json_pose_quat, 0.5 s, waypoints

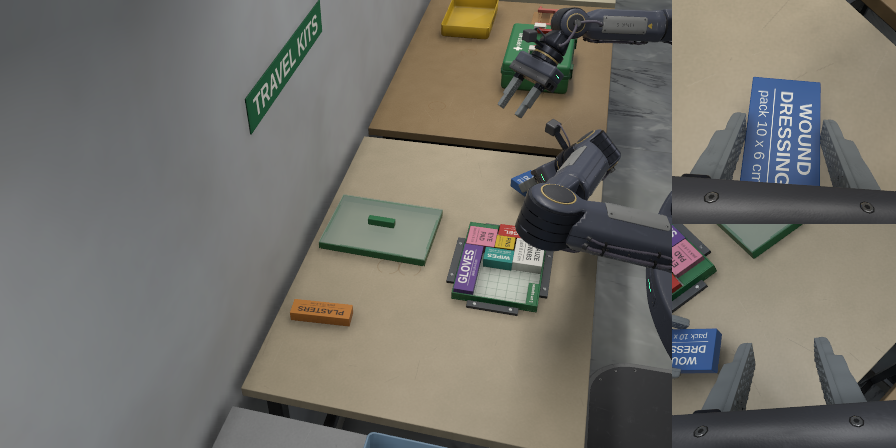R 501 -301 165, 46 55 -70, 77 -64 0, 46. L 424 -164 64, 49 -47 -73, -69 -72 0, 57. Base. Camera 398 1289 1117, 25 -73 -63, -96 -28 -6
{"right": {"position": [0.501, -0.301, 0.165], "rotation": [0.165, -0.835, -0.390, -0.350], "gripper": 0.046}, "left": {"position": [0.424, -0.164, 0.064], "rotation": [0.137, 0.864, -0.345, 0.340], "gripper": 0.057}, "base": [0.000, 0.000, 0.000]}

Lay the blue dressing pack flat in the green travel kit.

{"left": {"position": [0.445, 0.030, 0.074], "rotation": [0.052, 0.921, -0.129, 0.365], "gripper": 0.055}}
